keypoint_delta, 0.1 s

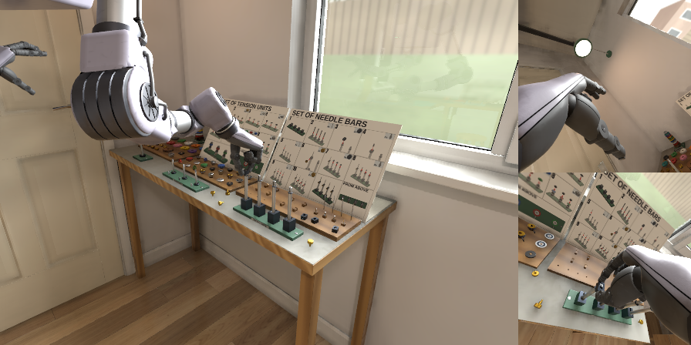R -34 297 802, 2 100 4, 84 -4 55, 5, tips 15 32 125, 22 61 125, 5 44 67, -12 42 59, -27 39 54. L -657 41 919, 28 37 89, -25 92 -31, 96, tips 15 12 123, 26 -105 124, 5 -106 125, -16 -106 122, -40 -102 103. Base. Camera 434, 0 35 94, 100 -1 0

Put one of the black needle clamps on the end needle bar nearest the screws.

R500504500504500503496500497t501503499i500497499m500500501r500499501l500500500 L500500500500500500500500500t500500500i500500500m500500500
